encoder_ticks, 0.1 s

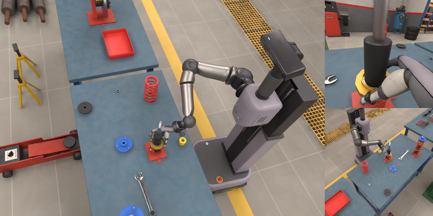R joints 96 28 65 111 25 71 -20, 557 28 113, 48 50 -72, 77 -64 7, 68, tips 11 -1 106, 21 75 108, 5 85 105, -9 37 47. Torso joints 668. Base. Camera 782 584 1349, -20 -51 -83, -97 23 9
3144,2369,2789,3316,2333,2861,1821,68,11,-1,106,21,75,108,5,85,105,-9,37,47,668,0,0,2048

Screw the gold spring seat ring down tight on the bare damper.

3135,2334,2799,3301,2363,2936,1854,53,15,41,102,18,62,108,5,59,102,-9,37,46,667,0,0,2048
